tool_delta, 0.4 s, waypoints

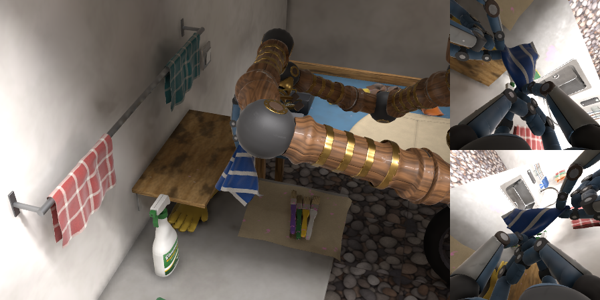R 72 950 1298, -38 42 -82, -92 -21 32, 0, tips 0 -3 174, -25 0 111, 8 12 180, 18 0 144. L 44 870 1213, -27 95 -16, 92 21 -32, 0, tips 0 5 175, -27 0 110, 5 -14 183, 12 0 139. Base. Camera 2206, -1 59 81, 100 1 0

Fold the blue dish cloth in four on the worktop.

R496495509501509503500t500502499i499500503m499496498r508500490 L500504499497493500501t500497497i501500504m499505497r505500490 B500500500
